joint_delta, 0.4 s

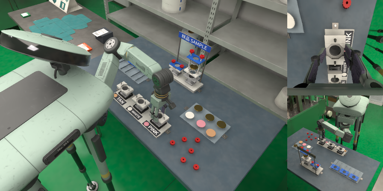R joints -27 111 66 130 58 94 -7, 447 -229 84, 0 0 -100, -98 20 0, 53. Torso joints 577. Base. Camera -110 -538 899, 55 40 -73, 59 -81 0

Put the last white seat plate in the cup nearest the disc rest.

R500496508506508494498492
